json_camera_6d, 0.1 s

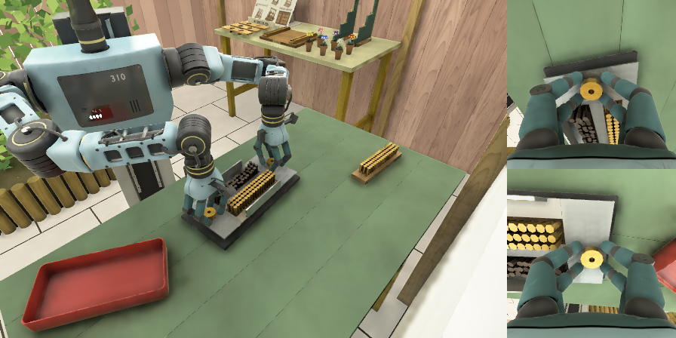R -108 105 704, 3 76 64, -60 53 -60, 25, tips 19 -20 131, 19 21 131, -19 21 131, -19 -21 131. L 55 -22 849, 3 77 64, 63 48 -61, 25, tips 19 21 131, 19 -20 131, -19 -20 131, -19 20 131. Base. Camera 582, -3 -77 -64
{"right": {"position": [-0.108, 0.105, 0.704], "rotation": [0.798, 0.367, -0.478, -0.602, 0.529, -0.598], "gripper": 0.025, "thumb": [0.019, -0.020, 0.131], "index": [0.019, 0.021, 0.131], "middle": [-0.019, 0.021, 0.131], "ring": [-0.019, -0.021, 0.131]}, "left": {"position": [0.055, -0.022, 0.849], "rotation": [0.778, -0.422, 0.466, 0.628, 0.485, -0.609], "gripper": 0.025, "thumb": [0.019, 0.021, 0.131], "index": [0.019, -0.020, 0.131], "middle": [-0.019, -0.020, 0.131], "ring": [-0.019, 0.020, 0.131]}, "base": [0.000, 0.000, 0.000]}

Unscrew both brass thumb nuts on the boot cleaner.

{"right": {"position": [-0.108, 0.105, 0.704], "rotation": [0.798, 0.367, -0.477, -0.601, 0.530, -0.598], "gripper": 0.025, "thumb": [0.019, -0.020, 0.131], "index": [0.019, 0.021, 0.131], "middle": [-0.019, 0.021, 0.131], "ring": [-0.019, -0.021, 0.132]}, "left": {"position": [0.053, -0.023, 0.849], "rotation": [0.778, -0.422, 0.466, 0.628, 0.485, -0.609], "gripper": 0.025, "thumb": [0.019, 0.021, 0.132], "index": [0.019, -0.021, 0.131], "middle": [-0.019, -0.021, 0.131], "ring": [-0.019, 0.020, 0.131]}, "base": [0.000, 0.000, 0.000]}
